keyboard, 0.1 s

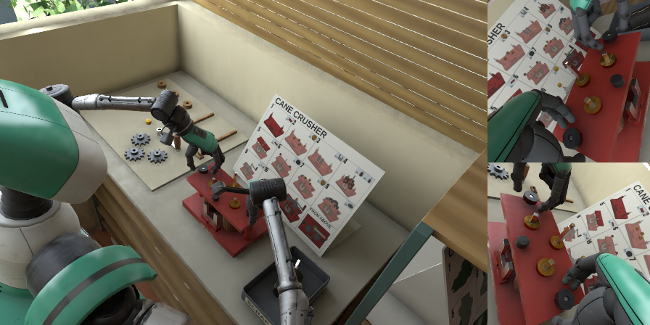R 88 708 568, 0 100 -1, 7 1 100, 44, tips 15 17 124, 24 76 125, 7 77 125, -10 41 63, -22 40 57. L -52 708 721, -1 100 -1, -100 -1 -2, 44, tips 15 -17 124, 24 -76 126, 7 -76 126, -10 -41 63, -22 -39 57. Base. Camera 846, 6 68 73, 100 -9 0

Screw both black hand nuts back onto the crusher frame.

R> a1 q11 L> q12
